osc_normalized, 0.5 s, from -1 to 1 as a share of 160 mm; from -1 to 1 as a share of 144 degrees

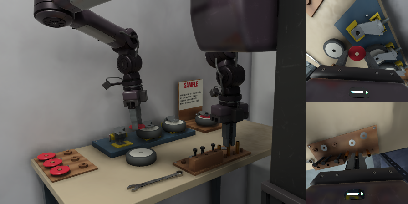R 220 -71 894, 0 0 -100, -1 -100 0, 10. L 437 148 934, -5 -7 -100, 83 -56 0, 55. Base. Camera -447 506 1202, 88 -42 -20, -44 -90 -3

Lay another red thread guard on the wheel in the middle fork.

[0.001, -0.007, -0.001, 0.000, 0.000, 0.000, 1.00, -0.003, -0.448, -0.117, 0.000, 0.000, -0.291, 0.09, 0.000, 0.000, 0.000]
